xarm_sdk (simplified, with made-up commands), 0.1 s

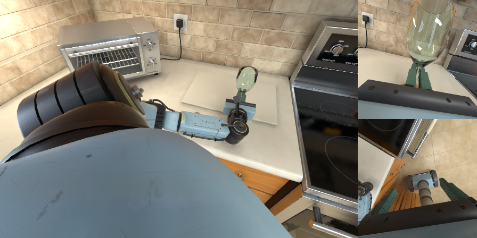R 421 3 253, 0 0 -100, 0 -100 0, 110. L 529 485 84, 68 72 9, 73 -69 1, 8. Camera 54 73 510, 29 64 -71, 91 -41 0
right.set_servo_cartesian([421.5, 3.4, 253.3, -180.0, 0.0, 0.0])
right.set_gripper_position(850)
left.set_servo_cartesian([528.5, 485.3, 84.2, 5.7, -84.9, -139.1])
left.set_gripper_position(61)

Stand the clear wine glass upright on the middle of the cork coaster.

right.set_servo_cartesian([421.8, 3.8, 253.2, -180.0, 0.0, 0.0])
left.set_servo_cartesian([528.4, 485.4, 82.6, 6.1, -85.1, -139.4])
left.set_gripper_position(59)
